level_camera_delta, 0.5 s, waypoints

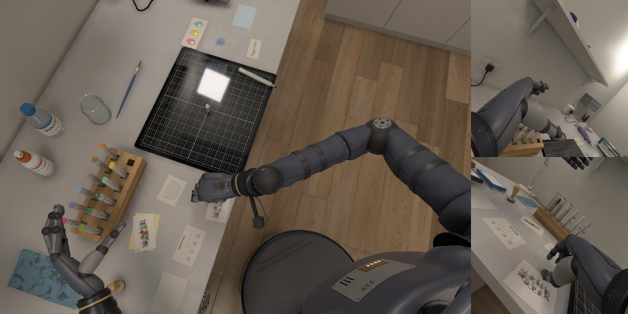R -80 860 162, -38 93 -2, -92 -38 -5, 12, tips 15 28 124, 16 67 125, 7 43 74, -10 40 66, -21 39 59. L -272 595 74, 20 9 98, 94 28 -22, 96, tips 15 12 123, 21 -106 124, 4 -106 125, -13 -107 122, -28 -104 102. Camera 881, 1 95 32, 100 -2 0

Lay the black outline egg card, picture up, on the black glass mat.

R529503493500500500510t500489501i499500501m500500500r500500499l500500500 L500499500
